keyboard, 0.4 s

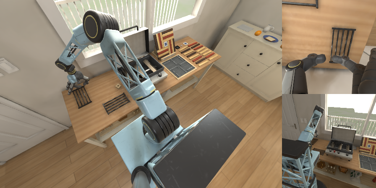R -540 783 582, -1 100 1, -82 0 -57, 17, tips 0 -21 158, 30 124 157, 0 19 160, -30 125 157. Base. Camera 955, 0 85 53, 100 0 0

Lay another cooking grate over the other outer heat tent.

> a56 f66 s27 k1 e1 x1
